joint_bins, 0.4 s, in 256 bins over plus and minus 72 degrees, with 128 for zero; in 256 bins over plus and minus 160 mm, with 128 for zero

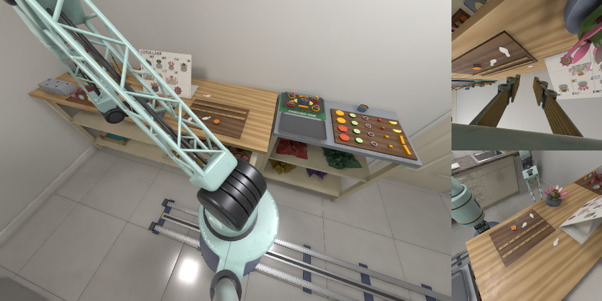R joints 19 51 115 -82 68 3, 569 -514 146, -33 -86 -39, 85 -45 27, 40. Torso joints 166. Base. Camera 3 141 745, 18 -55 -81, -95 -31 0

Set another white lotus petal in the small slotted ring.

133 133 152 91 125 134 58 128 128 128 128
